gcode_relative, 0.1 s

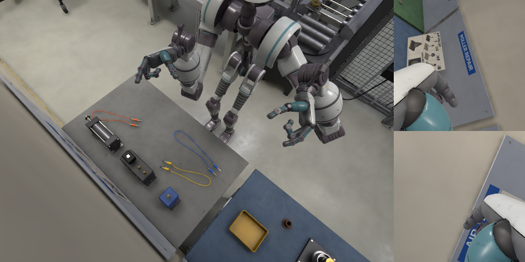R 673 -9 1445, 67 73 10, 74 -67 -11, 85, tips 21 -14 152, 22 129 153, 8 55 93. L 541 457 1455, 93 -34 -12, -29 -90 31, 58, tips 22 -3 153, 22 -108 154, 8 -55 93. Base. Camera 996 446 2110, -35 -26 -90, -67 74 5

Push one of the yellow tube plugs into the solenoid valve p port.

T1 G91 G1 X0.0 Y0.0 Z0.0 A0.0 B0.0 C0.0 S85.4
T2 G91 G1 X7.3 Y-11.5 Z-19.8 A1.3 B1.4 C-1.9 S51.9
